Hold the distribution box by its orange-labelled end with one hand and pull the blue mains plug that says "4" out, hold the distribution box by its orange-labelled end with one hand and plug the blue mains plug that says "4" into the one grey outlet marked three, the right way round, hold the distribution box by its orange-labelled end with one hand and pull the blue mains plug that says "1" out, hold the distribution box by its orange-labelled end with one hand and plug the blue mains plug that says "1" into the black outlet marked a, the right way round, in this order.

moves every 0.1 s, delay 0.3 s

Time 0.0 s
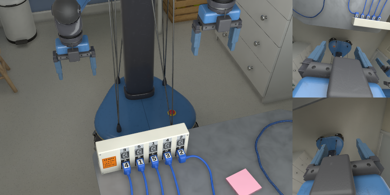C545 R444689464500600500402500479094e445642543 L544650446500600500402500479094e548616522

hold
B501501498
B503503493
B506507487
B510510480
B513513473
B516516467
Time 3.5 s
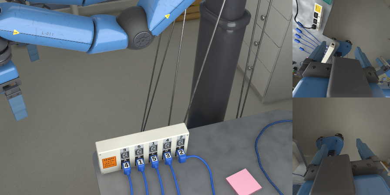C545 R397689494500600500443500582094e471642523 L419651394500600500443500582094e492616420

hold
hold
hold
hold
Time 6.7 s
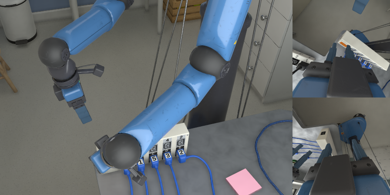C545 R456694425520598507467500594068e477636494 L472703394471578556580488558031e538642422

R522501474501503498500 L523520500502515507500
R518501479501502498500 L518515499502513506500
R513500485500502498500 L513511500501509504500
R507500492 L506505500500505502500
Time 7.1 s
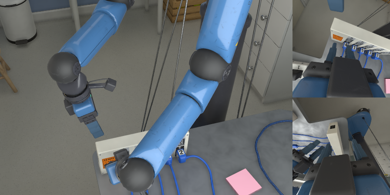C545 R466695413523597507471500596068e478630484 L482713394477572565593497536031e537641417

L502501500
hold
L500500501
hold
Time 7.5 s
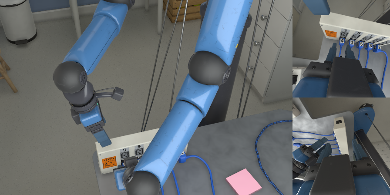C545 R469695408525597507473500596068e478628480 L486716394480571568596500527031e536640415

hold
R500502499 L500502500
R500508500e500508499 L500508500e500508500
R500514500e500516500 L500514500e500516500
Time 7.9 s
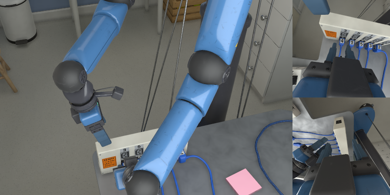C545 R469695409525597507473500596068e478628480 L486716394481571568596500527031e536640415

R500516501e500519500 L500515500e501519501
R500511500e500513500 L500511500e500513500
Re500505500 Le500505500
R500500500
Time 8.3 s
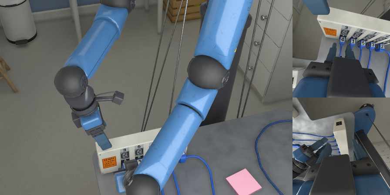C545 R469701409525597507473500596068e478634480 L486722394481571568596500528031e536645415

hold
hold
hold
R502506501 L499505504
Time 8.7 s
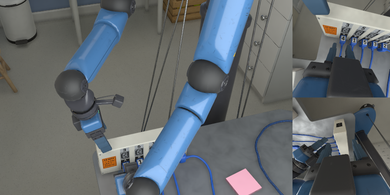C545 R469702409525597507473500596068e478635480 L486722394480571568596500528031e536646415

R505512501 L499510509
R507516502 L500513513
R508517502 L500514515
R507516503500499500500 L498513514
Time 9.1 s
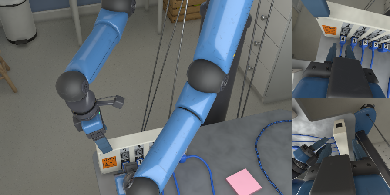C545 R470704409525597507473500596068e478635480 L485724396481571568596500527031e536646415

R505514502500499501485 L497511512501500500496
R503512500 L498509509
R502509500 L498507506
hold
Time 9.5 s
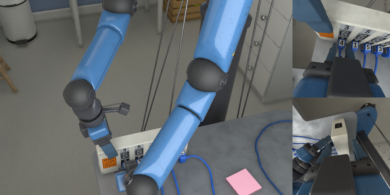C545 R473712410525597508472500596068e479635480 L485730402481570568596500527031e536647417

R501501501
R500500501500500500460 L500500500499499500473
R500500500500500500460
R500499499500500500490 L500500501500500500500
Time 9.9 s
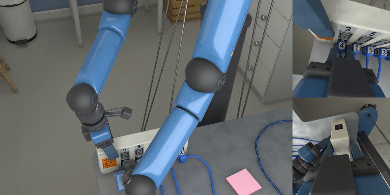C545 R474714410524597507472500596053e480635479 L484732403481570569596500527027e535647417

R500499499500500500490
R500499499500500500490
hold
hold
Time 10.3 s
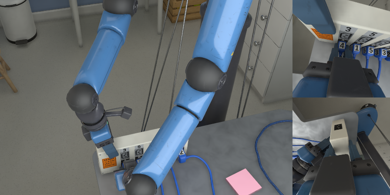C545 R474714410524597508472500596044e480635479 L484732403480571568596500528021e536647417

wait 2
R500506501501499500500 L500500499
R499511503502498501500 L501500497
R498512505503498501500 L501500495
R498512506504497501500 L501500493
L502500491500501499500
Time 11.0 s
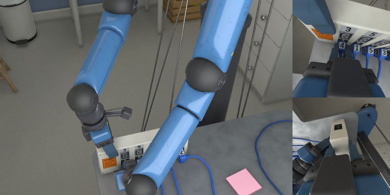C545 R474714410524597508472499596044e479633478 L484732403480571568596500528021e535646416

R498512507 L502500490499501499500
L502500489
L503500488
L503500487
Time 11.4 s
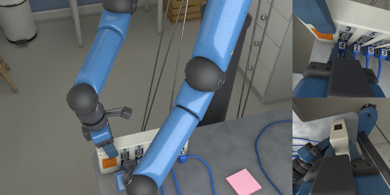C545 R474714410524597508471500596045e479633478 L484732403480570568596500528021e535646415

R498512507 L503500485
R499512505503499501500 L504500484
R499512502501500500500 L504498485500500500500
L502488492
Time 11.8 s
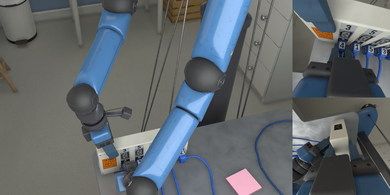C545 R474714410524597508471500596045e479633478 L484732402480570569596500528021e534645414

R500512501500500500500 L499478497
L498474501
L497475502
L498485501
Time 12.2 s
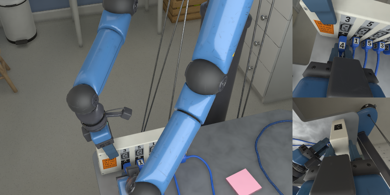C545 R474714409524597508471500596045e479634478 L486728397480571568596500528021e536646415

hold
hold
hold
hold
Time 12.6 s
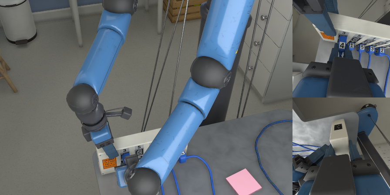C545 R474714410524597507471500596044e479633478 L486720399480571568596500528021e539648419

hold
L498501497
L497502496
hold
hold
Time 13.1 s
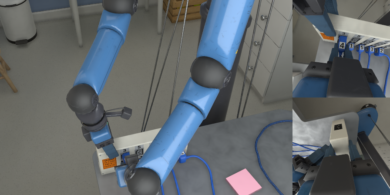C545 R474714410524597507471500596044e479633478 L486720399480570568596500528021e539648419

hold
L499500499
L499500500499500499500
L498500501
L498501502
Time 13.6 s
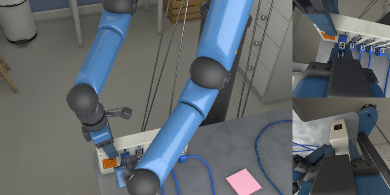C545 R474714409524597507471500596044e479633478 L485720398480570568596500528021e538648419

L498501503
L497501503
L497500503
hold
